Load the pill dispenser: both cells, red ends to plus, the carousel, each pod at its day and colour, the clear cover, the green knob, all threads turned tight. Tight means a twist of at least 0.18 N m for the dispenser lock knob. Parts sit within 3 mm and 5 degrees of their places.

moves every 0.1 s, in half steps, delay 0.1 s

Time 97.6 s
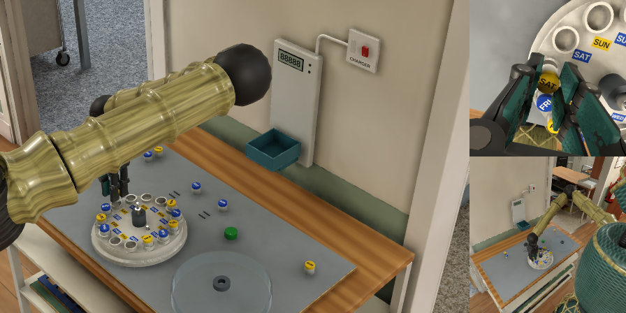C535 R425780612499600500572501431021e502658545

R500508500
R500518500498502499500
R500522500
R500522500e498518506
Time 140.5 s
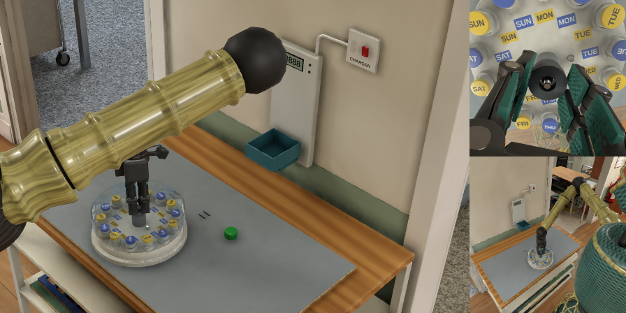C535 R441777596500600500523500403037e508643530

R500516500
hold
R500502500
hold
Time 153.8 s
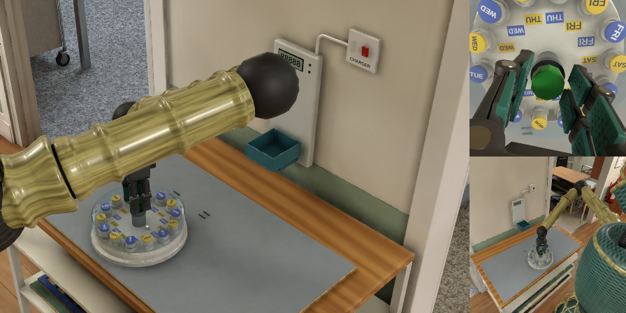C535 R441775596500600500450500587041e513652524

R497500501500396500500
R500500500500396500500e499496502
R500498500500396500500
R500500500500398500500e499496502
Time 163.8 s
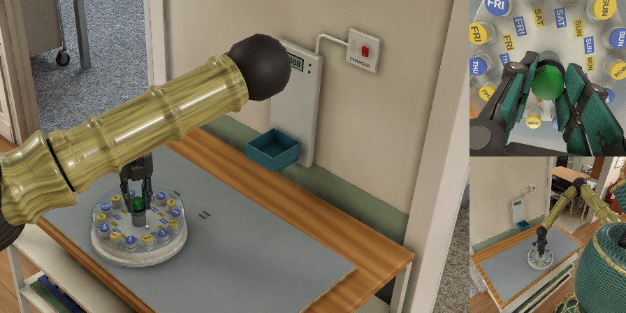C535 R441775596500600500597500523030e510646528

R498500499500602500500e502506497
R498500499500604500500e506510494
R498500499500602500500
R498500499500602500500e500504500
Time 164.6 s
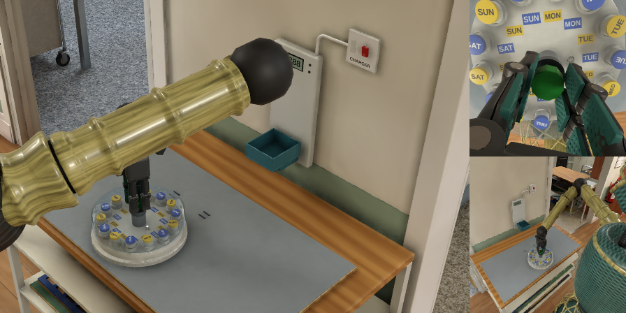C535 R441775596500600500528500404030e510647527

R497500501499604502500e504508498
R497500501500604500500e505510496
R499500502500604500500
R499500502499602502500e501506498
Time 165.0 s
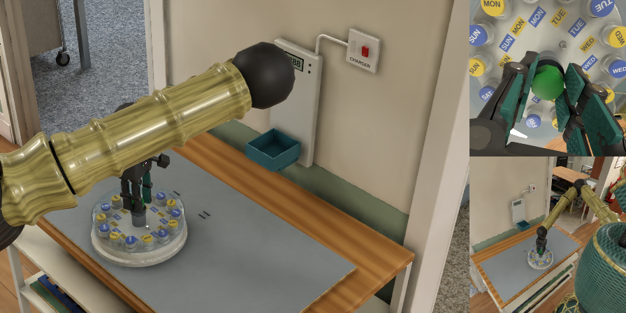C535 R441775596500600500454501411030e511648526

R499500502500602500500e506512494
R499500502500604500500
R499500502500604500500e505508496
R499500502500604500500
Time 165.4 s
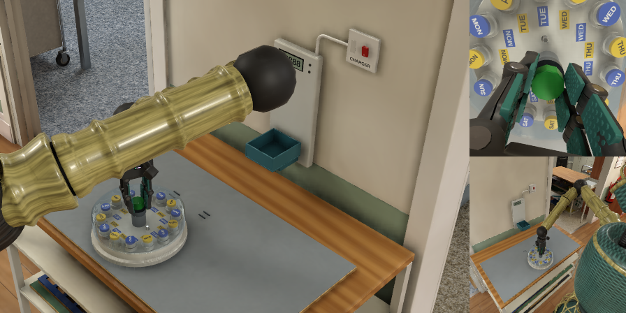C535 R441775596500600500405500468030e512649526

R499500502500602500500e506510494
R499500502500602500500
R499500502500604500500e506508494
R499500502500602500500
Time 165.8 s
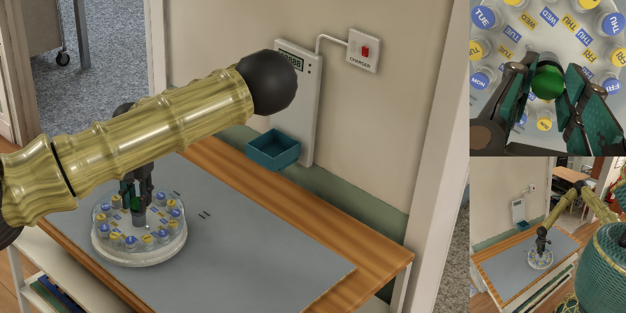C535 R441775596500600500410500543030e512651525

R500500500500602500500e503510495
R500500500500598500500
R500500500500582500500e502510497
R500500500500560500500
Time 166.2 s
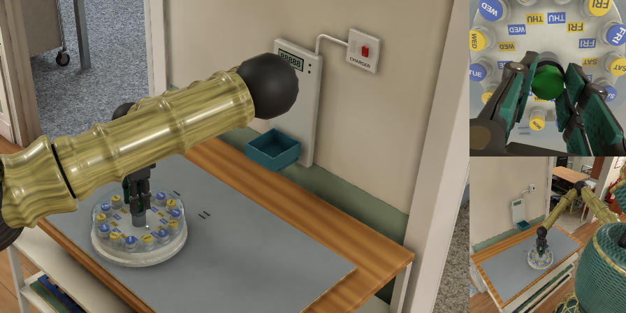C535 R441775596500600500463500593030e513652524

R500500500500534500500
hold
hold
hold
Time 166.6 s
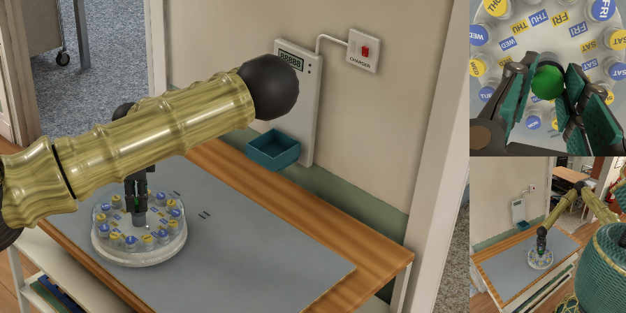C535 R441775596500600500492500600030e513653524

hold
R500500500500500500510
hold
hold
hold
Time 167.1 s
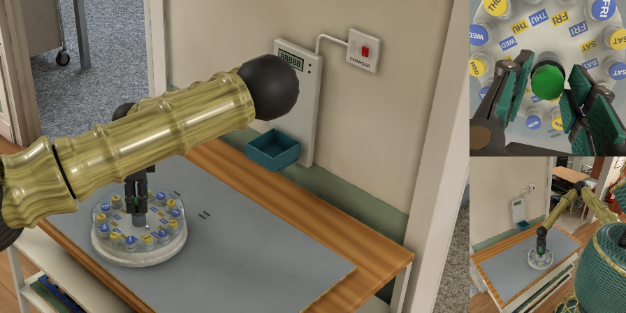C535 R441775596500600500492500600041e513653524

R500500500500492500500
R500500500500468500500e500502500
R499500502500442500500
R497500501500418500500e498496503
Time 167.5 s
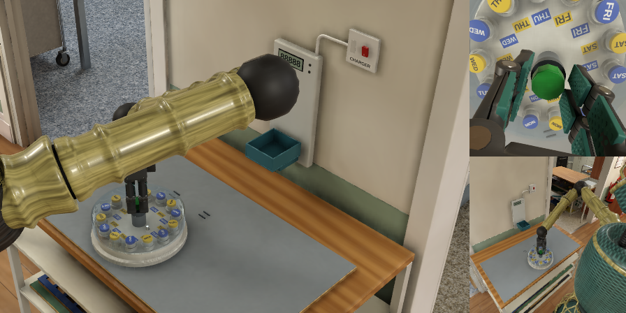C535 R441775596500600500481500598041e513653524

R498498499500404500500
R500500500500400500500e498494503
R500500500500396500500e498496503
R500500500500396500500e499496502
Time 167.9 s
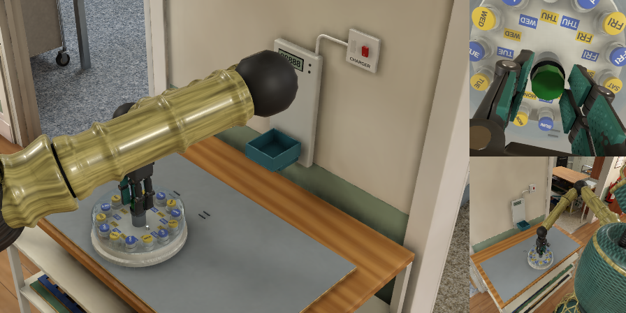C535 R441775596500600500424500565041e513651525

R499498502500398500500
R499498502500398500500e494490506
R498500499500398500500e500496500
R500500500500398500500e500498500
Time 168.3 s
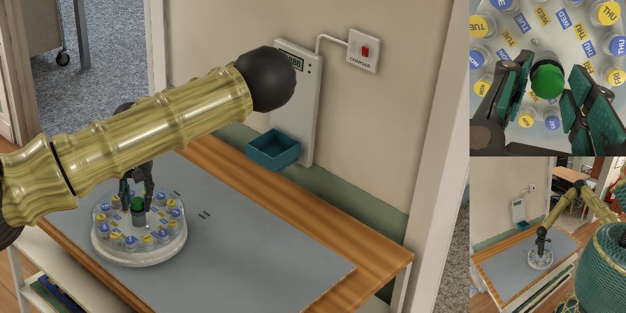C535 R441775596500600500400500494041e512650526

R500500500500396500500
R500500500500398500500e495492504
R499498502500398500500e500496500
R498500499500396500500
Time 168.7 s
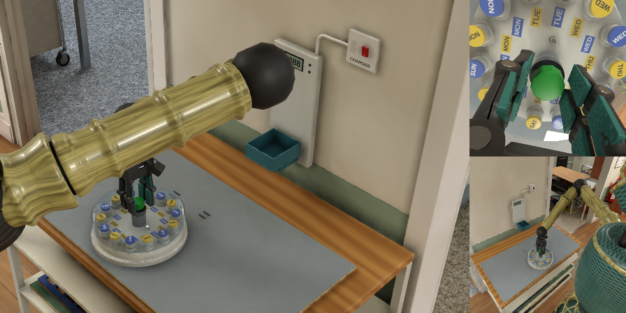C535 R441775596500600500432500426041e511648526

R500500500500396500500e499496502
R499500502500398500500
R498500499500400500500e500496500
R498498499500396500500
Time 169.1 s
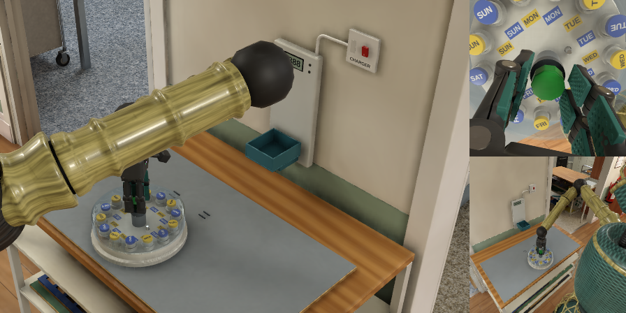C535 R441775596500600500502500400041e510648527

R500500500500396500500e500498500
R499500502500396500500
R500500500499398502500e501500498
R500498500500398500500
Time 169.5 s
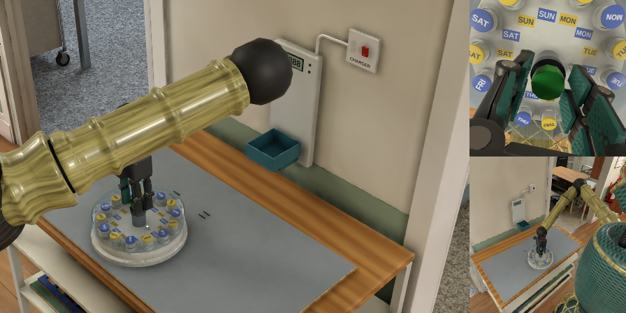C535 R441776596500600500572500431041e510646528

R500500500502398501500e497494501
R499498502500398500500e500498500
R500498500500400500500
R500500500500416500500e499498502
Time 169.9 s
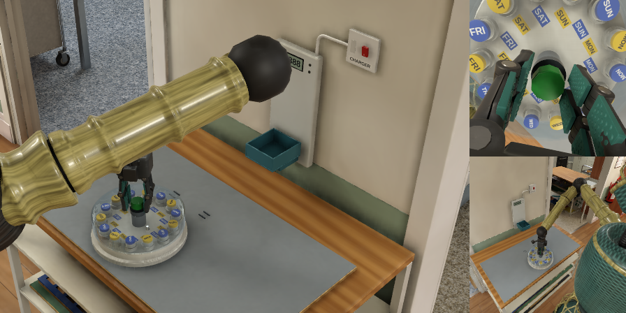C535 R441775596500600500600500500041e510646528

R498500499500434500481
R498500499500462500500
hold
hold
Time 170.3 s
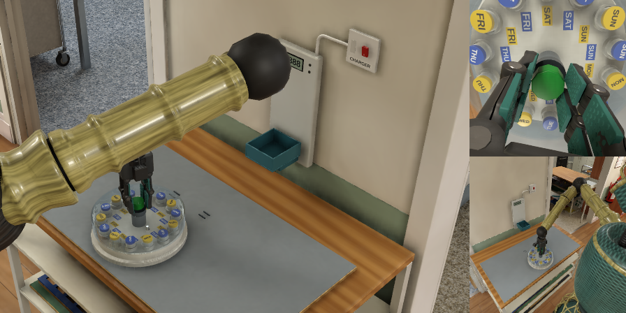C535 R441775596500600500588500547031e509645528

R500500500500504500500
R500500500500526500500e502506497
R500500500500554500500
R500500500500578500500e500506500
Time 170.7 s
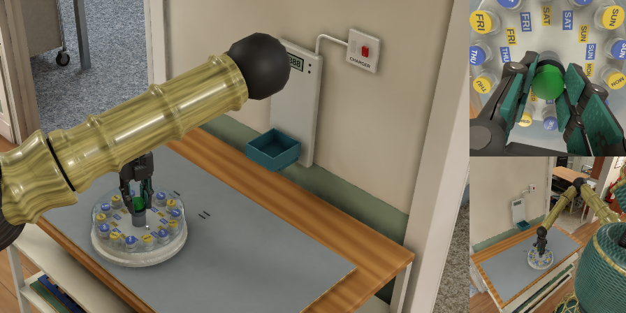C535 R441775596500600500591500541031e509645528

R500500500500594500500e504506498
R500500500500600500500e504506498
R500500500500600500500e500506500
R500500500500600500500e502506497
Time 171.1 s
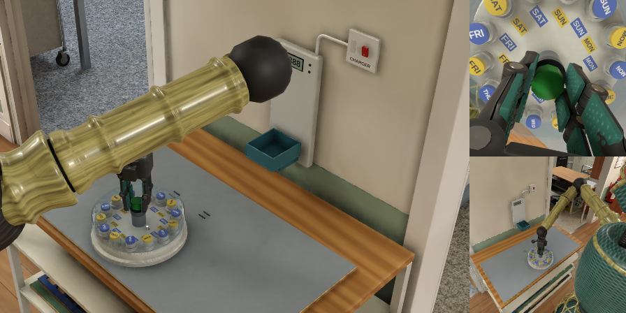C535 R441775596500600500597500477031e510646528

R500500500500602500500
R500500500500602500500e500504500
R500500500500602500500e506510494
R500500500500602500500
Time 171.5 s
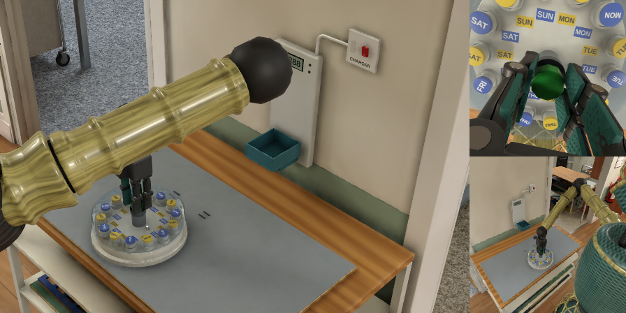C535 R441775596500600500555500416031e510647527

R500500500500600500500e500504500
R500500500500602500500e501508498
R500500500500602500500e505508496
R500500500500602500500
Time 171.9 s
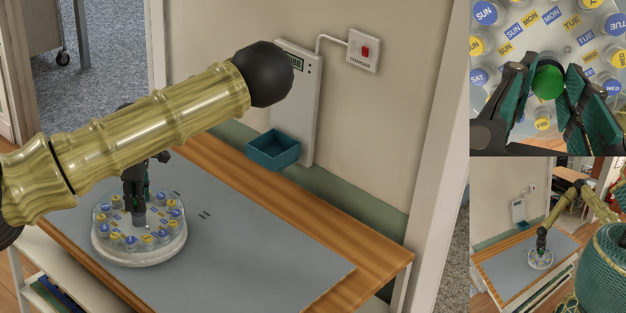C535 R441775596500600500482500402031e511648526

R500500500500602500500e500506500
R500500500500602500500e502510497
R500500500500602500500e506512494
R500500500500602500500
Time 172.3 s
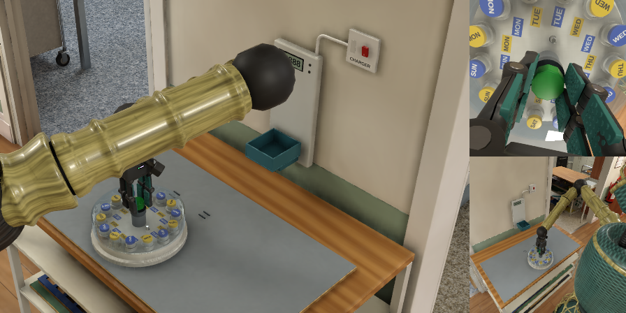C535 R441775596500600500419500441031e511649526

R500500500500600500500e501506498
R500500500500600500500
R500500500500602500500e501510498
R500500500500602500500
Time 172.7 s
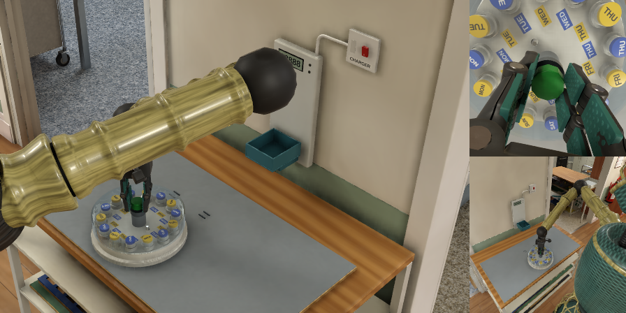C535 R441775596500600500401500512031e512650525

R500500500500602500500e505510496
R500500500500600500500
R500500500500602500500e506510494
R500500500500588500500
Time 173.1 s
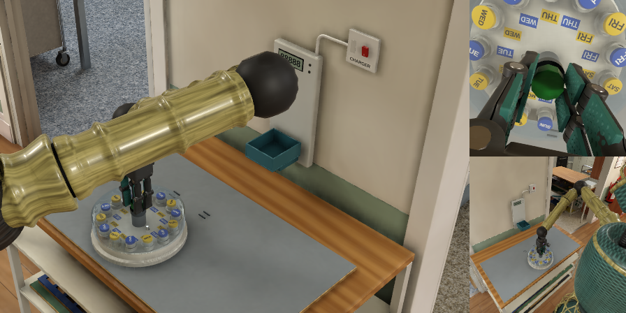C535 R441776596500600500437500578031e513652525

R500500500500570500500
R500500500500542500500e501506498
hold
hold
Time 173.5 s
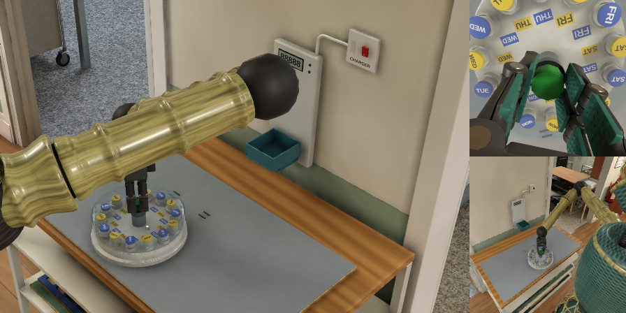C535 R441776596500600500484500599031e513653524

hold
R500500500500500500510
hold
hold
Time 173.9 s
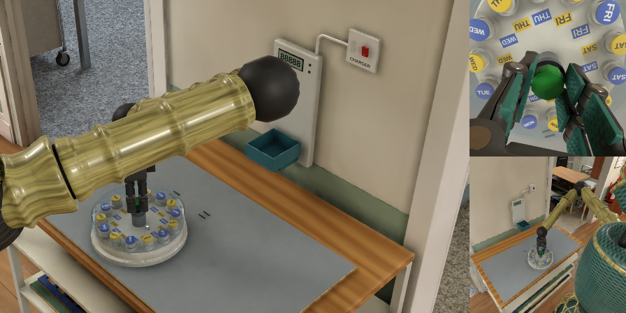C535 R441776596500600500485500599033e513654524

hold
R497500501500492500500
R499500502500466500500
R500500500500440500500e499496502
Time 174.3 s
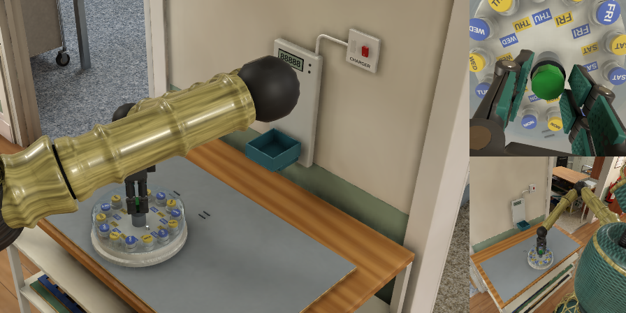C535 R441776596500600500483500599041e513653524

R500500500500418500500
R498500499500404500500e495494504
R497498501500400500500e495496504
R498500499500398500500e499496502
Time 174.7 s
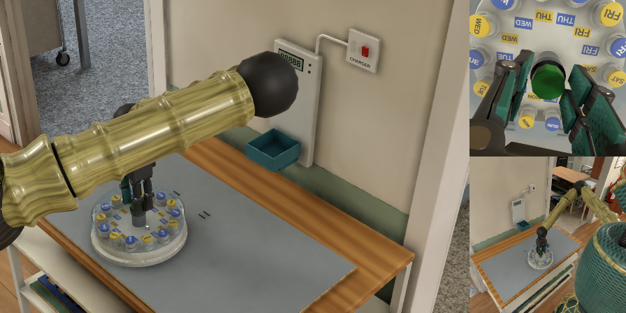C535 R441776596500600501432500574041e513652525

R500498500500398500500e498492503
R500500500500398500500e498494503
R499500502500398500500e494494506
R500500500500398500500e495494504
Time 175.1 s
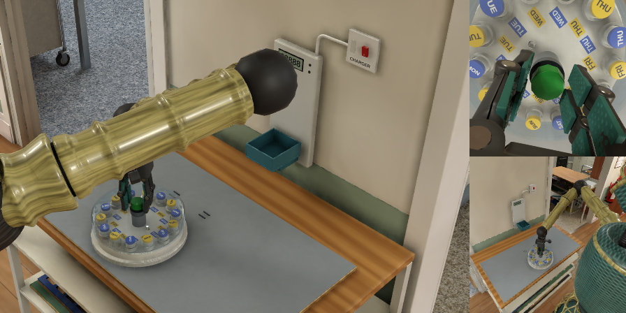C535 R441776596500600500400500507041e512651525

R500500500500400500500e499494502
R500498500500400500500e498494503
R500500500500398500500
R500500500500398500500e495492504
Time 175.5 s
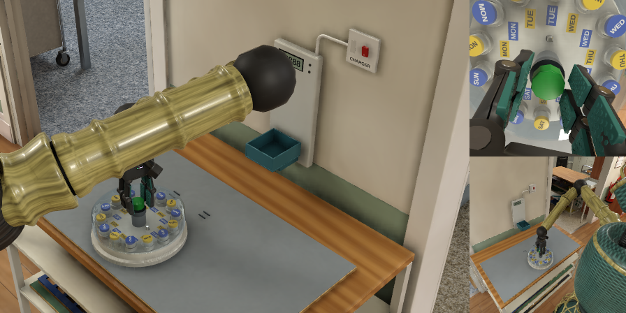C535 R441776596500600500423500436041e512649526

R499498502500398500500e500498500
R498500499500398500500
R498500499500398500500e498494503
R497500501500400500500
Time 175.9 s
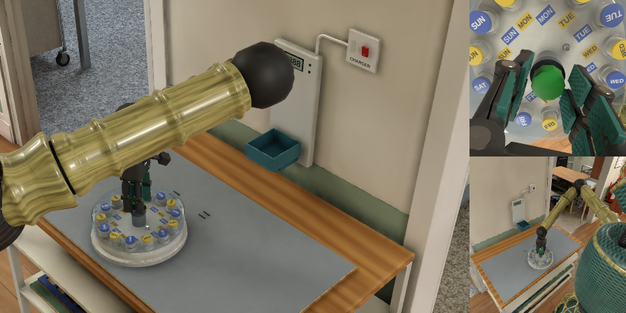C535 R441776596500600500489500401041e511648527

R500500500500398500500e500496500
R500500500502400501500
R500500500502398501500e498498499
R500498500500398500500e496498502
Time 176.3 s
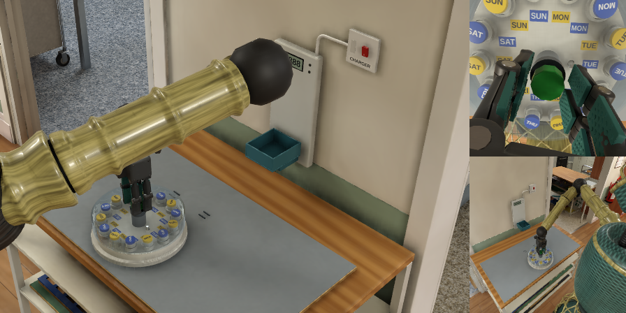C535 R441776596500600500560500420041e510647527

R499498502500398500500e500498500
R499498502500398500500
R500500500500400500500e498496503
R500500500500402500500
